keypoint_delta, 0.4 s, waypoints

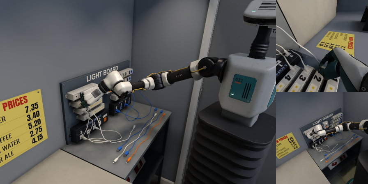R -261 448 872, -64 64 42, -44 15 -89, 0, tips 17 39 123, 17 54 124, 7 44 64, -10 42 57, -22 41 52. Base. Camera 701, 2 38 93, 100 -6 0

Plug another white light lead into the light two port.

R502501502505497512495501491t498488502i497513502m500499506r500498508l501498507 B500499499
